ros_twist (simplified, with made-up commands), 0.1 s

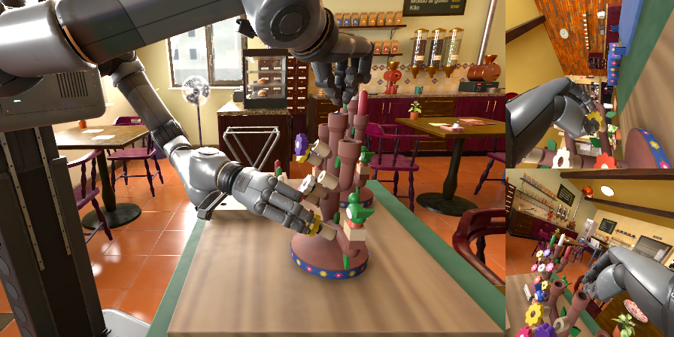R 750 104 335, 3 54 -84, 50 72 48, 0, tips 16 40 122, 24 51 125, 6 50 124, -13 42 61. L 715 7 131, 83 27 -48, -49 76 -42, 22, tips 16 -28 124, 25 -65 125, 6 -66 125, -13 -40 67. Base. Camera 824 -410 369, -41 86 -31, 91 42 -2

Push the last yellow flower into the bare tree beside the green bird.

right_twist: {linear: {x: -0.001, y: 0.004, z: -0.040}, angular: {x: -0.03, y: -0.10, z: -0.04}}
right_gripper: {position: 0.000}
right_thumb: {thumb_x: 0.000, thumb_y: 0.000, thumb_z: 0.000}
right_index: {index_x: 0.000, index_y: 0.000, index_z: 0.000}
right_middle: {middle_x: 0.000, middle_y: 0.000, middle_z: 0.000}
right_ring: {ring_x: 0.000, ring_y: 0.000, ring_z: 0.000}
left_twist: {linear: {x: -0.079, y: -0.017, z: 0.066}, angular: {x: -0.01, y: -0.23, z: 0.13}}
left_gripper: {position: 0.056}
left_thumb: {thumb_x: -0.002, thumb_y: 0.031, thumb_z: 0.002}
left_index: {index_x: 0.008, index_y: -0.051, index_z: 0.000}
left_middle: {middle_x: 0.000, middle_y: -0.035, middle_z: 0.001}
left_ring: {ring_x: 0.000, ring_y: 0.000, ring_z: 0.000}
cmd_vel: {linear: {x: 0.000, y: 0.000}, angular: {z: 0.00}}
